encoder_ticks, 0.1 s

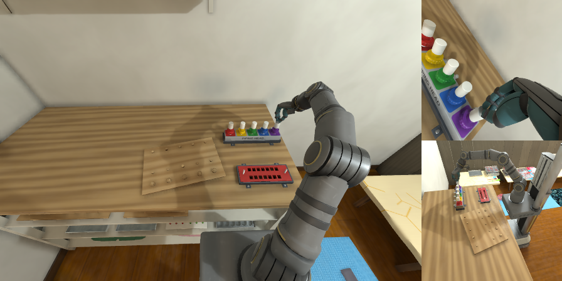R joints 38 36 17 64 17 54 -48, 594 -182 126, 1 0 -100, 96 27 1, 0, tips 13 33 103, 20 45 104, 5 46 104. Torso joints 450. Base. Camera 21 156 584, 70 -2 -72, -3 -100 0
2477,2454,2245,2774,2244,2663,1497,0,13,33,103,20,45,104,5,46,104,450,0,0,2048

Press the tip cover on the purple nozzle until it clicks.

2480,2456,2247,2792,2247,2645,1488,2,13,32,104,20,47,105,6,46,105,450,0,0,2048
